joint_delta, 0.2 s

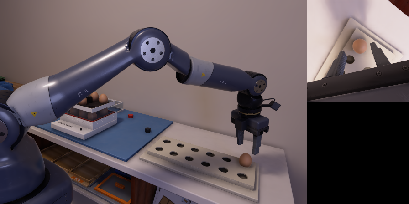R joints 45 68 32 1 69 -6, 555 -494 102, 15 -13 -98, -64 -77 0, 56. Torso joints 547. Base. Camera -139 -481 426, 85 44 -29, 48 -88 6

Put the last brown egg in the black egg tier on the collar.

R502506519502471497500 B500500500
